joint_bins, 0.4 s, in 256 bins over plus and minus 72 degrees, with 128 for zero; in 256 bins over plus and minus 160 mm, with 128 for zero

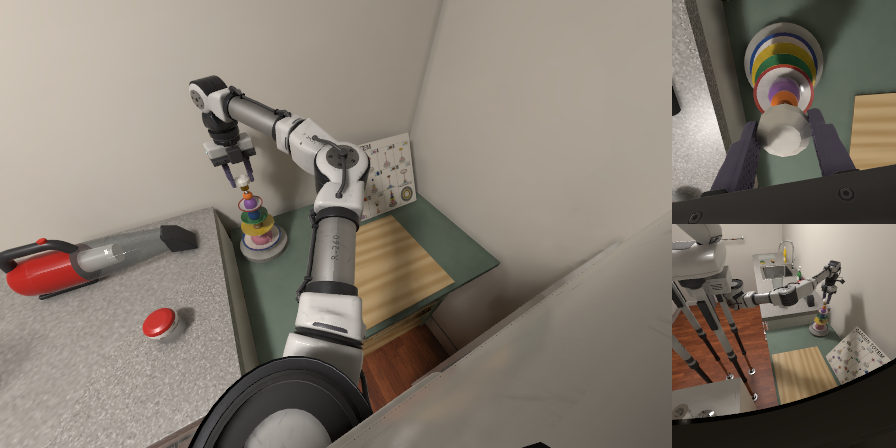R joints 40 104 -85 70 101 -99 -156, 852 -41 298, 0 0 -100, 13 -99 0, 42. Torso joints 671. Base. Head -27 46. Camera 242 -37 683, 61 -31 -72, -46 -89 0

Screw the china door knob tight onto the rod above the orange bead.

128 126 128 129 127 129 128 74 128 128 128 128 128 128
